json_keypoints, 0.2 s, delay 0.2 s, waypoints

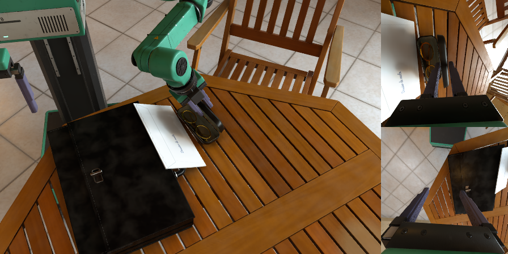R 464 -1 980, 0 0 -100, 0 100 0, 80. L 363 423 797, -19 39 -90, -39 81 44, 22. Camera 1025 280 1556, -62 10 -78, 16 99 0
{"right": {"points": [463.7, -0.5, 1099.8, 463.6, -50.8, 979.9, 463.5, 49.2, 979.6]}, "left": {"points": [385.6, 375.8, 904.5, 354.8, 440.1, 805.8, 371.3, 406.2, 787.4]}}

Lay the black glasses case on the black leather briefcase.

{"right": {"points": [464.1, -0.9, 1099.3, 464.0, -51.1, 979.4, 464.0, 48.9, 979.3]}, "left": {"points": [392.0, 363.7, 908.6, 359.7, 430.2, 809.5, 383.6, 380.9, 786.5]}}
